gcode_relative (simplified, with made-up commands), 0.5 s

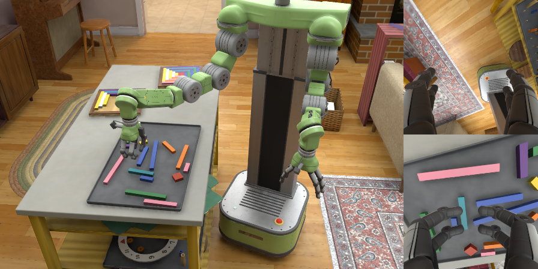R 626 -391 884, 0 0 -100, -99 -12 0, 24, tips 18 -20 131, 18 20 131, -18 20 130, -18 -20 130. L 473 256 833, 0 1 -100, -19 -98 -1, 126, tips 18 74 147, 18 -74 147, -18 -74 147, -18 74 147. Base. Camera 1644 415 1848, -74 -36 -57, -43 90 -2

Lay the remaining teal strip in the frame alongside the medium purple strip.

T1 G91 G1 X14.9 Y15.0 Z0.6 A0.1 B0.5 C2.3 S24.3
